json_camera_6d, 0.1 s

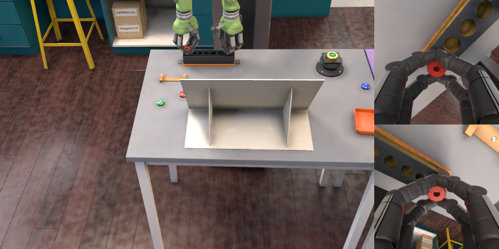R -1 -300 1749, 6 70 71, -89 36 -29, 0, tips 19 -4 145, 18 4 145, -18 4 145, -18 -4 145. L 171 -297 1732, 6 70 71, -55 -57 61, 0, tips 20 2 145, 18 -6 145, -18 -3 145, -18 4 145. Base. Camera 1961, -6 -70 -71
{"right": {"position": [-0.001, -0.300, 1.749], "rotation": [0.460, 0.615, -0.641, -0.886, 0.364, -0.287], "gripper": 0.000, "thumb": [0.019, -0.004, 0.145], "index": [0.018, 0.004, 0.145], "middle": [-0.018, 0.004, 0.145], "ring": [-0.018, -0.004, 0.145]}, "left": {"position": [0.171, -0.297, 1.732], "rotation": [-0.834, 0.428, -0.349, -0.549, -0.571, 0.611], "gripper": 0.000, "thumb": [0.020, 0.002, 0.145], "index": [0.018, -0.006, 0.145], "middle": [-0.018, -0.003, 0.145], "ring": [-0.018, 0.004, 0.145]}, "base": [0.000, 0.000, 0.000]}

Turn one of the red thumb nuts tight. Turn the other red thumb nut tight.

{"right": {"position": [0.000, -0.300, 1.748], "rotation": [0.459, 0.617, -0.640, -0.887, 0.366, -0.282], "gripper": 0.000, "thumb": [0.018, 0.003, 0.141], "index": [0.018, -0.007, 0.139], "middle": [-0.018, -0.008, 0.139], "ring": [-0.018, 0.009, 0.139]}, "left": {"position": [0.171, -0.299, 1.730], "rotation": [-0.836, 0.426, -0.346, -0.546, -0.573, 0.611], "gripper": 0.000, "thumb": [0.019, -0.005, 0.141], "index": [0.018, 0.008, 0.138], "middle": [-0.018, 0.009, 0.139], "ring": [-0.018, -0.010, 0.138]}, "base": [0.000, 0.000, 0.000]}
